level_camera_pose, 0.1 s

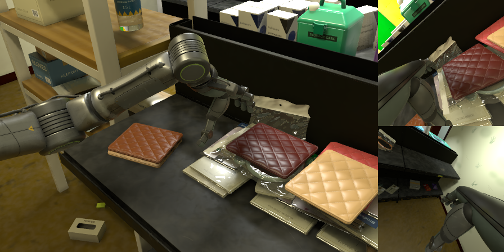R -77 290 -403, 0 100 0, 100 0 -4, 114, tips 18 -13 147, 25 124 148, 5 125 149, -15 125 145, -33 123 122. L 54 513 754, -5 100 -2, -64 -5 -77, 114, tips 18 43 126, 25 -153 126, 5 -153 127, -15 -154 123, -37 -149 99. Camera 629, -4 55 84, 100 7 0
R481572149500600500600500496114t500500500i500500500m500500500r500500500l500500500 L514628438495600498436495423114t500500500i500500500m500500500r500500500l500500500

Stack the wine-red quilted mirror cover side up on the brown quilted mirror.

L530628431495600499432496427114
